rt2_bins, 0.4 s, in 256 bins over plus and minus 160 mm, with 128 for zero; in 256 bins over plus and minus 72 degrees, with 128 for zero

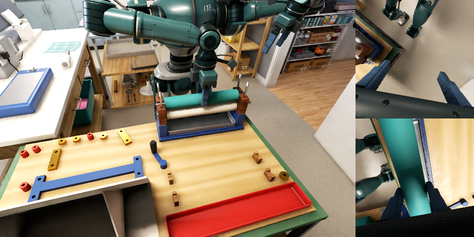R 409 -46 154, 0 -1 -100, 100 -5 0, 44. L 318 263 277, -23 -12 -97, -45 89 0, 94. Base. Camera 934 -265 548, -73 18 -66, 25 97 -1

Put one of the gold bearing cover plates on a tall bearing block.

0 128 128 128 128 128 129 34 128 128 128 128 128 128 36 128 128 128
